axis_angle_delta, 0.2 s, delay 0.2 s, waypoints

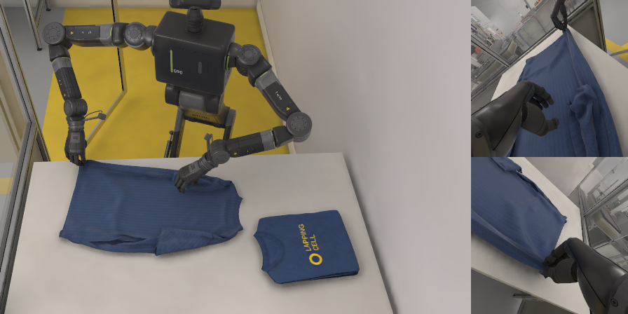R 386 -345 852, 3 1 -100, 96 29 3, 0, tips 14 42 124, 23 53 126, 2 52 126, -13 47 121, -27 49 110. L 388 97 871, 2 -6 -100, -49 87 -6, 30, tips 15 -25 124, 21 -69 126, 4 -70 125, -12 -70 122, -28 -71 109. Base. Camera 1545 453 2465, -64 -10 -76, -24 97 8

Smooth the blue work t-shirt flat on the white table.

right position: -0.1 0.0 0.0; rotation: 0.05 -0.78 0.62 0.8; thumb: 0.5 3.4 -1.8; index: -0.4 -2.0 -0.9; middle: 0.2 -1.0 -0.5; ring: 0.0 0.0 0.0; little: 0.0 0.0 0.0
left position: -0.9 -1.4 -0.9; rotation: -0.04 -0.06 -1.00 6.5; gripper: 3.0; thumb: 0.0 0.0 0.0; index: 0.0 0.0 0.0; middle: 0.0 0.1 0.0; ring: 0.0 0.1 0.0; little: 0.0 0.0 0.0
base: 0.0 -0.1 0.0
